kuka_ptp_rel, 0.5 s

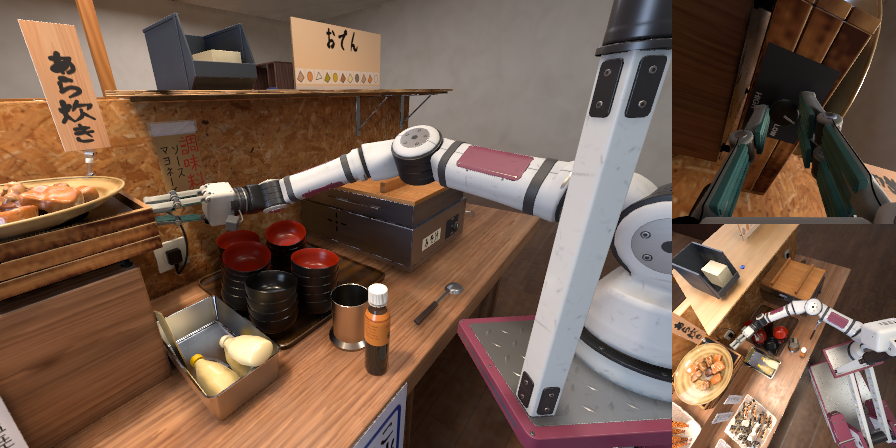R joints -34 79 58 56 54 47 -52, 553 777 1025, -55 83 7, -26 -25 93, 27. Torso joints 353. Camera -31 438 1219, 93 -2 -37, -4 -100 -4

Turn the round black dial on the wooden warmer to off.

PTP_REL {A1 -1.96, A2 5.21, A3 4.05, A4 -8.01, A5 -5.18, A6 6.87, A7 -22.25}
GRIP(0.0)
